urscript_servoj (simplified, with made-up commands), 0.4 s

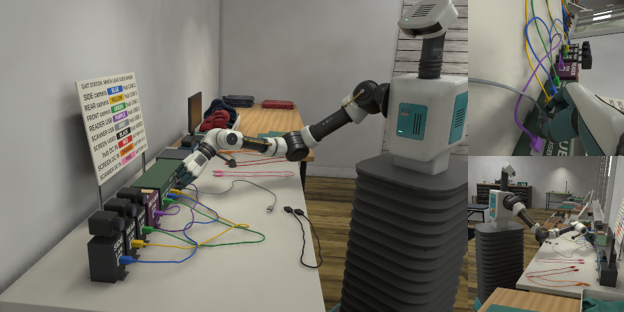R joints 28 43 79 52 -53 -70, 604 -538 848, 48 -46 -75, 70 71 0, 3, tips 16 34 124, 16 59 125, 6 44 66, -10 41 58, -21 40 53. Torso joints 283. Base. Camera 1225 518 1325, -61 -74 -28, -78 63 2
servoj([0.4974, 0.7512, 1.3782, 0.9159, -0.9258, -1.2292])
rq_move(248)
set_thumb([0.016, 0.034, 0.124])
set_index([0.016, 0.059, 0.125])
set_middle([0.006, 0.044, 0.066])
set_ring([-0.010, 0.041, 0.058])
set_little([-0.021, 0.040, 0.053])
set_torso([0.283])
set_base([0.000, 0.000, 0.0000])

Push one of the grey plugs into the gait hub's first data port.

servoj([0.5448, 0.7470, 1.3121, 0.9477, -0.9390, -1.3045])
rq_move(255)
set_thumb([0.020, 0.069, 0.105])
set_index([0.023, 0.025, 0.106])
set_middle([0.006, 0.045, 0.062])
set_ring([-0.010, 0.042, 0.056])
set_little([-0.021, 0.041, 0.051])
set_base([0.000, 0.000, -0.0007])
